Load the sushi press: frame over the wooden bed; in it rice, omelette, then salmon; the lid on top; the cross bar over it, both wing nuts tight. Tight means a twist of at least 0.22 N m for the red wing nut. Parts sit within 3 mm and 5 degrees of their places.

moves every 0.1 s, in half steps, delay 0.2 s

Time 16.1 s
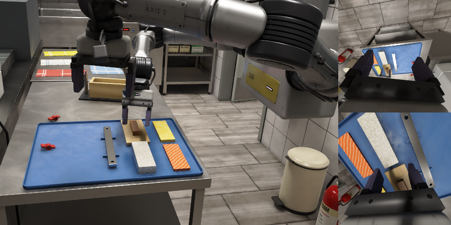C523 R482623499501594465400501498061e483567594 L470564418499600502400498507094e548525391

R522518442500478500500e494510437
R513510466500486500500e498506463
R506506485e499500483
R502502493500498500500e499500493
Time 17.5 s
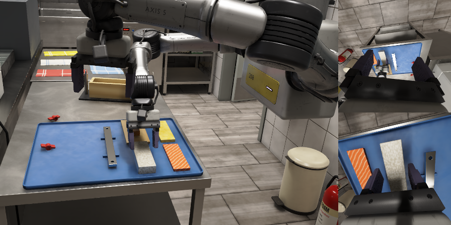C523 R488632483509594467403500476061e482572578 L470564418499600502400498507094e548525391

R498516501
hold
R500502500
R502500499500500500497
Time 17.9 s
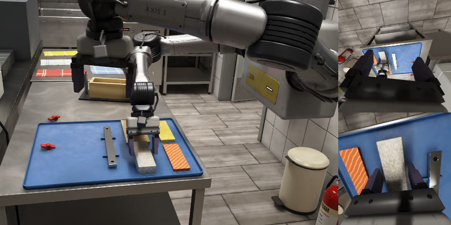C523 R488636483508594466403500476061e482574578 L470564418499600502400498507094e548525391

hold
hold
R500500500500500500497
hold
R500500500500500500497
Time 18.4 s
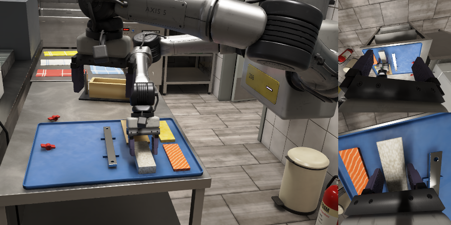C523 R488636483508594466403500476058e482575578 L470564418499600502400498507094e548525391

hold
R500500500500500500497
hold
R500500500500500500497
